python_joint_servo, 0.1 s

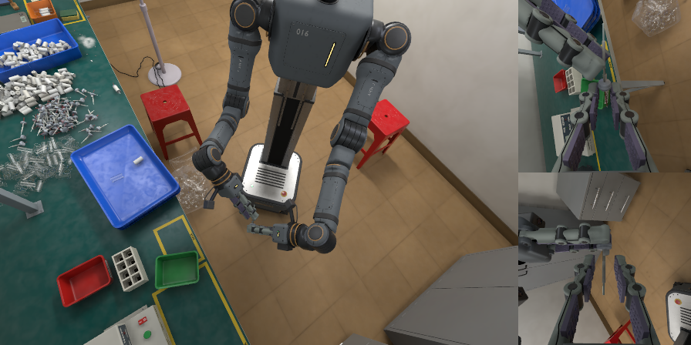R joints 20 0 93 43 -86 -154, 592 -64 286, 35 68 -64, -15 -64 -75, 26. L joints 54 -8 35 45 -88 -156, 632 -37 268, -7 -76 -65, -36 63 -69, 14. Torso joints 833. Camera 826 -48 1038, -46 -2 -89, -23 97 9
right.servo_j([0.347, 0.006, 1.627, 0.753, -1.495, -2.694])
right.gripper.move(0.026)
left.servo_j([0.937, -0.139, 0.606, 0.783, -1.542, -2.723])
left.gripper.move(0.014)
torso.move(0.833)

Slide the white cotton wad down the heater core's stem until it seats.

right.servo_j([0.347, 0.043, 1.656, 0.788, -1.514, -2.672])
left.servo_j([0.935, -0.139, 0.612, 0.782, -1.544, -2.720])
left.gripper.move(0.008)
